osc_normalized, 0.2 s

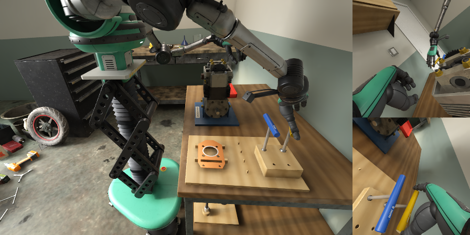R 629 -255 924, 40 -14 -90, 27 96 -3, 96, tips 16 -21 120, 23 117 119, 4 135 117, -15 130 111, -33 115 94. L 535 166 1041, 32 -49 -81, -42 69 -59, 16, tips 15 -31 124, 21 -62 125, 4 -62 125, -12 -63 122, -28 -65 109. Base. Camera 313 -736 1242, -11 85 -51, 99 9 -6

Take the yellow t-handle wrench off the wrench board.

[0.000, 0.000, 0.000, 0.000, 0.000, 0.000, -1.00, 0.000, 0.000, 0.000, 0.000, 0.000, 0.000, 0.000, 0.000, 0.000, 0.000, 0.000, 0.000, 0.000, 0.000, 0.000, 0.000, 0.000, 0.000, 0.000, 0.000, 0.000, 0.66, 0.000, 0.000, 0.000, 0.000, 0.000, 0.000, 0.000, 0.000, 0.000, 0.000, 0.000, 0.000, 0.000, 0.000, 0.000, 0.000, 0.000, 0.000]
